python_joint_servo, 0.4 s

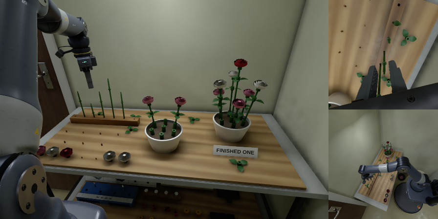R joints -7 48 52 -1 81 73, 629 70 212, -2 -2 -100, 91 41 -3, 22. Torso joints 523. Base. Camera -108 -255 477, 88 1 -48, -1 -100 -4
arm.servo_j([-0.127, 0.839, 0.906, -0.016, 1.417, 1.279])
arm.gripper.move(0.022)
torso.move(0.523)
base.move(0.000, 0.000, 0.000)

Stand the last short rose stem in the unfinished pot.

arm.servo_j([-0.152, 0.921, 0.942, 0.006, 1.274, 1.202])
